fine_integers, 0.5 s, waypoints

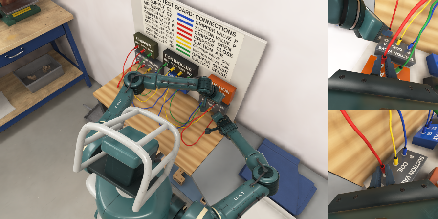R 626 19 76, 50 55 -66, 2 76 65, 12. L 627 40 208, 49 -16 -86, 3 99 -17, 12. Base. Camera -76 -231 1105, 44 39 -81, 65 -76 -1
62562,1909,7634,2681,24785,9075,1236,62747,4008,20819,-236,26147,-2275,1243,0,0,0

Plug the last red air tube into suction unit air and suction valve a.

64025,1906,7637,2682,24775,9082,0,64120,3916,20782,-251,26137,-2278,0,13,0,-2
